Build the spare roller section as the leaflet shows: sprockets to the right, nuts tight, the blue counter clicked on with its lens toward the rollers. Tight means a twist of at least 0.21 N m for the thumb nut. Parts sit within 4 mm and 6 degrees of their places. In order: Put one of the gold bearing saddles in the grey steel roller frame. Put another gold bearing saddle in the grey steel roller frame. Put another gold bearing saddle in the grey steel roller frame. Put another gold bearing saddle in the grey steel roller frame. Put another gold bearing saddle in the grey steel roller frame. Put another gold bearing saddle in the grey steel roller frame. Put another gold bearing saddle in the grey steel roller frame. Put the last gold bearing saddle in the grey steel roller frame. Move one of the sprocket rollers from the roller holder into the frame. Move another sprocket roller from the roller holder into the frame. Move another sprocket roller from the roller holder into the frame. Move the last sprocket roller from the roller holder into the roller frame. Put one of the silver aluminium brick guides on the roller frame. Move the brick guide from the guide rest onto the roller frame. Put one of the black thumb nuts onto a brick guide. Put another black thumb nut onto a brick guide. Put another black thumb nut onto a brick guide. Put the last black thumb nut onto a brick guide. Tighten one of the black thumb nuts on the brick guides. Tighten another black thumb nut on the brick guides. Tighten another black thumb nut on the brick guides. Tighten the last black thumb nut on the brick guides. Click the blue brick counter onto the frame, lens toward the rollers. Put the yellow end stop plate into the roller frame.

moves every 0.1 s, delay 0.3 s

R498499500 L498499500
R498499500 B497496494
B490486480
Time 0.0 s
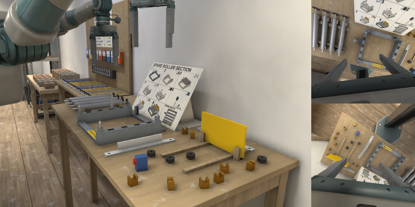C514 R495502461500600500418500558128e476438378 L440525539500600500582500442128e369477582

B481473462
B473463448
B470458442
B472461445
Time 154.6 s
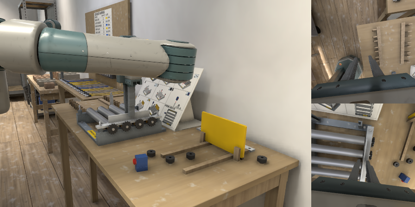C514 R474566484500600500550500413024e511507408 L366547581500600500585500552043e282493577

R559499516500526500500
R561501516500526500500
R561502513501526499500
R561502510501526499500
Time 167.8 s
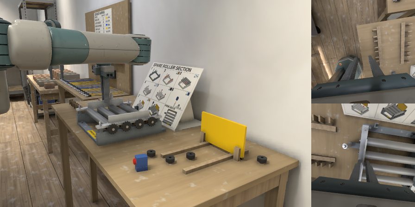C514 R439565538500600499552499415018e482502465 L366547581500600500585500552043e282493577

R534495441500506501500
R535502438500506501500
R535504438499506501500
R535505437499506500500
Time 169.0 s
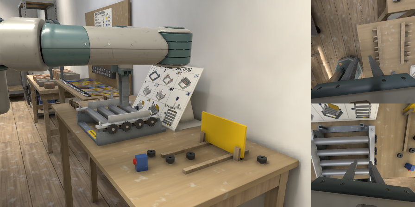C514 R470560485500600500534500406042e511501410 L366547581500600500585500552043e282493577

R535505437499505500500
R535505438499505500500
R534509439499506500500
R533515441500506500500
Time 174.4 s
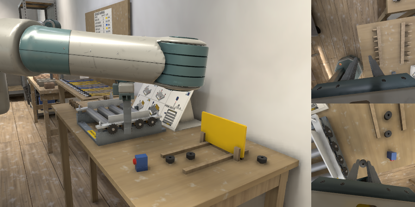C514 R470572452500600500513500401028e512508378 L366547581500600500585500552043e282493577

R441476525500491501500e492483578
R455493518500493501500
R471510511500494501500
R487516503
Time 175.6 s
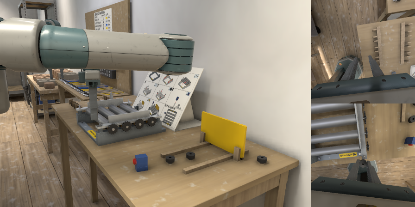C514 R443566464499600500529500404028e510505412 L366547581500600500585500552043e282492577

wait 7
R501499498
hold
hold
hold
hold
hold
hold
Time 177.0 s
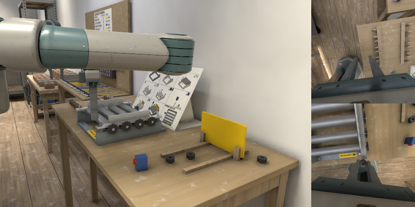C514 R444566464499600500529500404028e510505412 L366547581500600500585500552043e282492577

hold
R505500500
R511501502501500499500
R514503502
R513504502
R508506501
R503507500
R501510499
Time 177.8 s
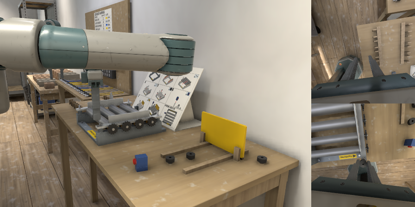C514 R447566464500600500529500404028e511506409 L366547581500600500585500552043e282492577

R500511499
R500509498
hold
hold
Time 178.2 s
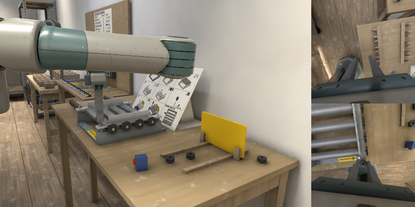C514 R448569465500600500529500404028e511507408 L366547581500600500585500552043e282492577

hold
R499501499500500500510
hold
hold
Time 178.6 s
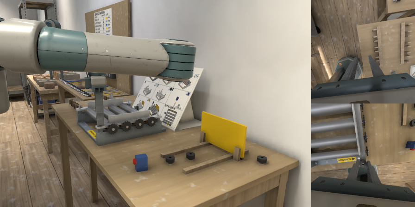C514 R448571465500600500529500404028e511509408 L366547581500600500585500552043e282492577

hold
R500499498
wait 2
R500486499
R502472498500498500500
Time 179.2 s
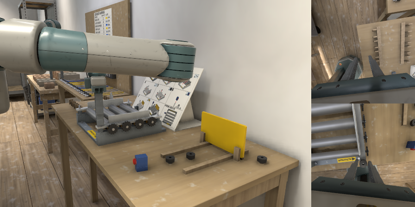C514 R448571465500600500529500404038e511509408 L366547581500600500585500552043e282492577

R512458495500495500500
R524454490500492500505e506467473
R541467484500491500500e506478454
R553485480500491500500e505491440
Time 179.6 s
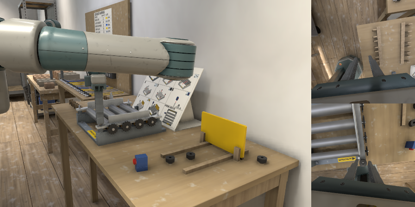C514 R448566465500600500530500404038e511505408 L366547581500600500585500552043e282492577

R561503477500492500500
R565512476500492500500
R565516476500492499500
R565517476500492499500
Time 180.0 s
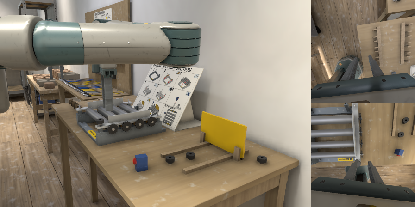C514 R461557460500600500539500408043e513500390 L366547581500600500585500552043e282492577

R564517476500492499500
R565517476500493499500
R565517476500493499500
R565518476500493499500e492503467
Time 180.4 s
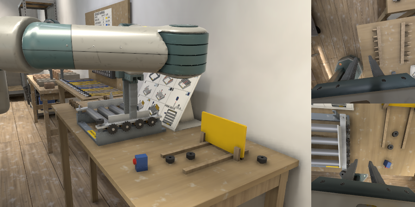C514 R482562453500600500547500412043e511504371 L366547581500600500585500552043e281492577

R564518476500492499500e492503471 Le503500501
R564518476501492499500e493502478
R562518477500492499500
R558520478500493499500
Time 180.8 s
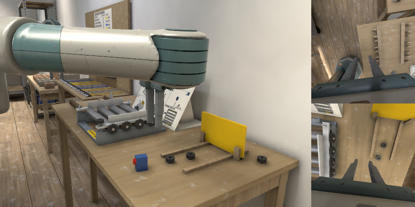C514 R503568445499600500554500416043e508505359 L366547581500600500585500552043e282493577

R543522484500494499500
R527524490500495499500
R511521496
R504516498
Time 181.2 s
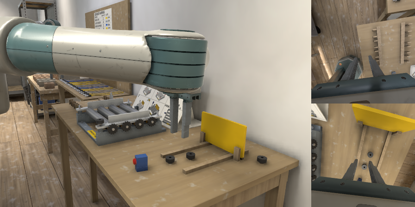C514 R523574438499600500561501421043e506507354 L366546581500600500585500552043e282493577

R500510500
R499506499
hold
hold
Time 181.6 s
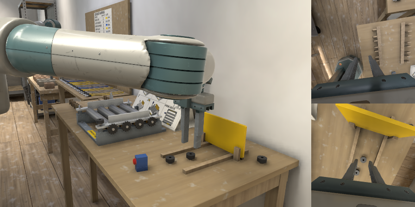C514 R528581436499600500564500423043e506509354 L366547581500600500585500552043e282493577

hold
hold
hold
R499499500
hold
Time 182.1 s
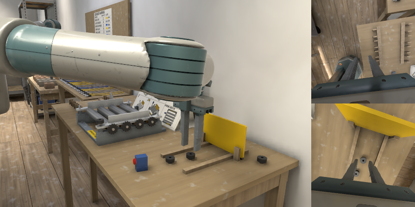C514 R528582436500600500564500423043e506509354 L366547581500600500585500552043e282493577

hold
R500508500501499499500
R500516500
R500521500
R500519499500499500500
R500514500
R499509499
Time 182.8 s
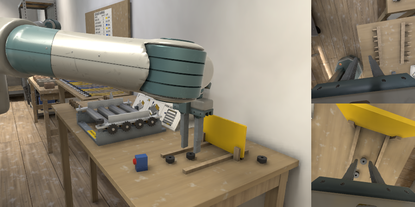C514 R528586437501600501564500424043e506511354 L366547581500600500585500552043e282493577

R499505499
R499503500
hold
hold
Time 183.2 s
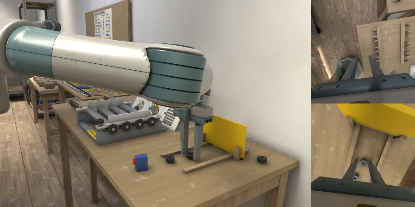C514 R528590437500600500565500424043e506512354 L366547581500600500585500552043e282493577

hold
R500499499500500500473
hold
hold
hold
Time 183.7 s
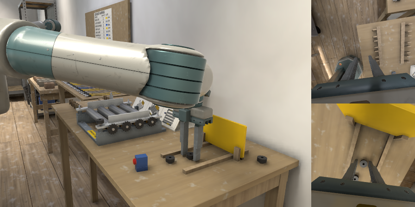C514 R528591437500600500565500424043e506512355 L366547581500600500585500552043e282493577

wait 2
R498487502
R495475507500499500500
R488466521
R479466536500498500500e510491530
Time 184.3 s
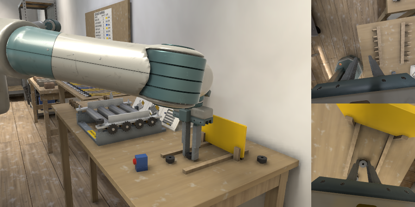C514 R528591437500600500565500424028e506512355 L366547581500600500585500552043e282493577

R473470549500497500500e513490544
R470472555500497500500e513491552
R469474556500497500500
R468473557500497500500
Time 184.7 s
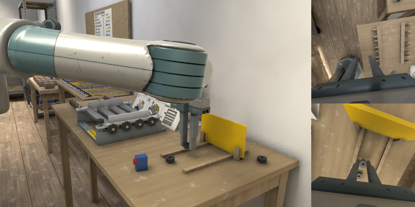C514 R524581444500600501566500425028e509509362 L366546581500600500585500552043e282493577

R468474556
R469474557500497500500
R469475557
R469475557501497500500
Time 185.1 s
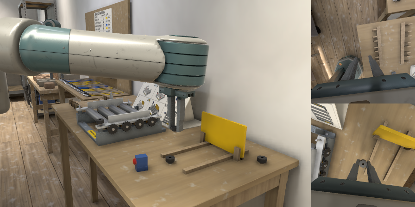C514 R515572463501600500569500427028e512507380 L366547581500600500585500552043e282493577

R469476557501497500500
R470481553501497500500
R477496540
R486512523501498500500
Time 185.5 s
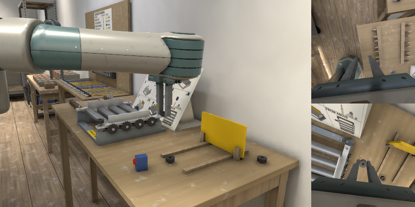C514 R506565479500600500570500429028e512505394 L366547581500600500585500552043e282493577

R494516509
hold
hold
R499500499500500500500
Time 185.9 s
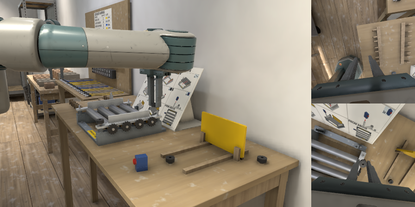C514 R498564494500600500573500431028e511505410 L366547581500600500585500552043e282493577

hold
hold
hold
hold
